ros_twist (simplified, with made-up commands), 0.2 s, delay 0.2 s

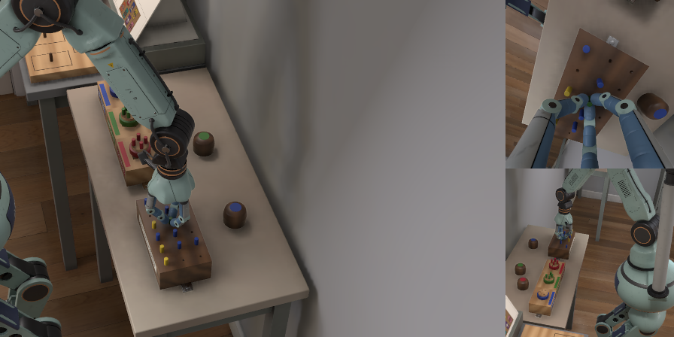R 381 -193 82, -1 0 -100, 100 -8 -1, 5, tips 0 -11 146, 9 5 147, -9 5 147. Base. Camera 84 -1274 1427, 28 63 -72, 94 -33 7

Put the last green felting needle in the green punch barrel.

twist: {linear: {x: 0.000, y: 0.000, z: 0.136}, angular: {x: 0.00, y: 0.00, z: 0.00}}
gripper: {position: 0.000}
thumb: {thumb_x: 0.000, thumb_y: 0.000, thumb_z: 0.000}
index: {index_x: 0.000, index_y: 0.000, index_z: 0.000}
middle: {middle_x: 0.000, middle_y: 0.000, middle_z: 0.000}
cmd_vel: {linear: {x: 0.000, y: 0.000}, angular: {z: 0.00}}
